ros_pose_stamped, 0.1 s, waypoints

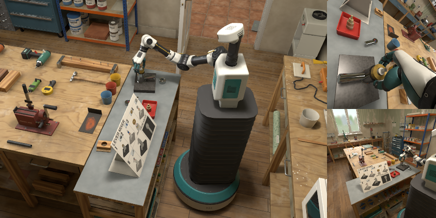R 551 -360 140, -1 -1 -100, 58 82 -1, 52, tips 15 13 124, 24 80 125, 6 81 126, -10 40 66, -22 39 59. Base. Camera 439 1469 1607, -3 -70 -72, -100 1 2
pose: {position: {x: 0.5513, y: -0.3597, z: 0.1397}, orientation: {x: -0.304, y: -0.953, z: 0.005, w: 0.003}}
gripper: {position: 0.0519}
thumb: {thumb_x: 0.0148, thumb_y: 0.0133, thumb_z: 0.1244}
index: {index_x: 0.0237, index_y: 0.0799, index_z: 0.1254}
middle: {middle_x: 0.0061, middle_y: 0.0805, middle_z: 0.1257}
ring: {ring_x: -0.0098, ring_y: 0.0402, ring_z: 0.0655}
little: {little_x: -0.0215, little_y: 0.0392, little_z: 0.0594}
base: {forward: 0.0000, left: 0.0000, turn_left: 0.000}

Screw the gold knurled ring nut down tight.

pose: {position: {x: 0.5512, y: -0.3581, z: 0.1405}, orientation: {x: -0.238, y: -0.971, z: 0.001, w: 0.004}}
gripper: {position: 0.0423}
thumb: {thumb_x: 0.0148, thumb_y: 0.0183, thumb_z: 0.1244}
index: {index_x: 0.0237, index_y: 0.0765, index_z: 0.1254}
middle: {middle_x: 0.0061, middle_y: 0.0759, middle_z: 0.1247}
ring: {ring_x: -0.0098, ring_y: 0.0403, ring_z: 0.0658}
little: {little_x: -0.0213, little_y: 0.0393, little_z: 0.0595}
base: {forward: -0.0002, left: 0.0002, turn_left: 0.000}
